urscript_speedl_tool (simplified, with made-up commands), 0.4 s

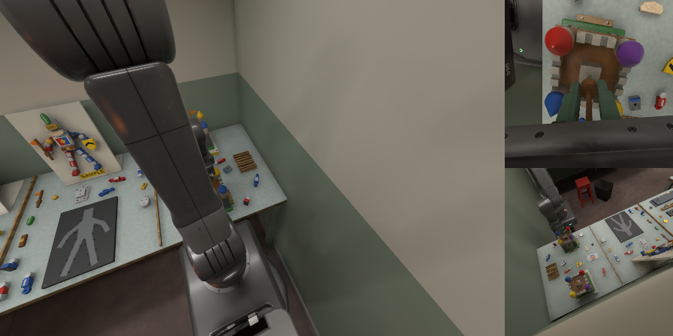R -175 559 401, 0 100 0, -61 0 79, 21. Base. Camera 744, 0 77 63, 100 0 0

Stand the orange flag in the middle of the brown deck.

speedl(in_tool([0.000, 0.001, 0.005, 0.00, 0.00, 0.00]), a=5)
rq_move(232)
set_base([0.000, 0.000, 0.000])
